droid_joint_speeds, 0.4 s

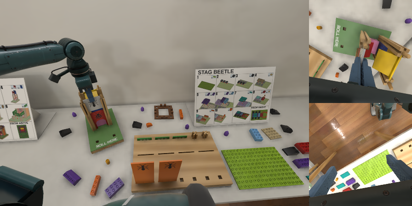R joints 38 111 -32 133 -73 84 -150, 271 -388 282, 1 1 -100, 0 100 1, 110. L joints 104 67 -109 92 96 -84 -24, 469 404 214, 0 -1 -100, 74 67 0, 3. Torso joints 407. Base. Camera 110 23 583, 72 20 -66, 27 -96 0

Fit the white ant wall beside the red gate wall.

[0.00, 0.00, 0.01, 0.00, 0.00, 0.00, 0.00, 0.00, -0.03, 0.00, -0.03, 0.01, -0.03, 0.07, 0.01, 0.86, -0.001, 0.000, 0.000, 0.000]
